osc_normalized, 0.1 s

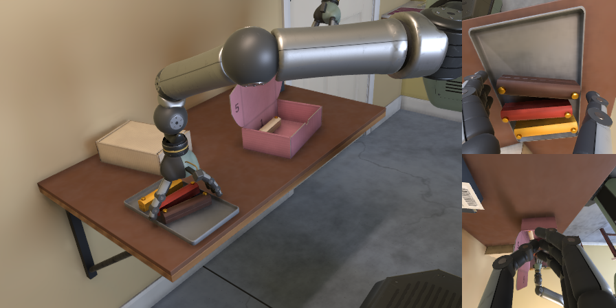R 597 -290 213, -6 57 -82, -99 -12 -1, 0, tips 0 -8 145, 23 2 146, 0 6 148, -23 2 146. L 563 463 35, -1 0 -100, 31 95 0, 126, tips 0 88 138, 23 -86 139, 0 -86 139, -23 -85 139. Base. Camera -146 1100 695, 57 -66 -49, -79 -61 -8

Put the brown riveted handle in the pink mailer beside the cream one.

[0.000, 0.000, 0.000, 0.000, 0.000, 0.000, 1.00, 0.000, 0.000, 0.000, 0.000, 0.000, 0.000, 0.000, 0.000, 0.000, 0.000, 0.000, 0.000, -0.003, -0.001, -0.007, 0.000, 0.000, 0.000, -1.00, 0.000, 0.000, 0.000, 0.000, 0.000, 0.000, 0.000, 0.000, 0.000, 0.000, 0.000, 0.000, 0.000, 0.000, 0.000]
